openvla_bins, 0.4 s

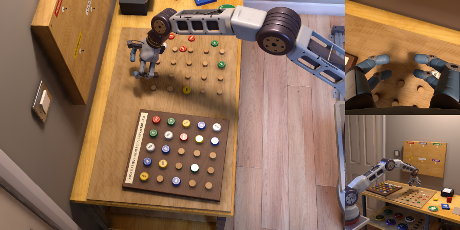R -129 -173 1588, -43 53 73, -21 -85 49, 46, tips 18 -31 131, 18 31 131, -18 31 131, -18 -31 131. Base. Camera 1370, -6 -48 -88

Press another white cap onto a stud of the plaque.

124 77 169 129 137 143 94 128 128 128 128 128 128 128 128 128 128 128 128 128 128 128
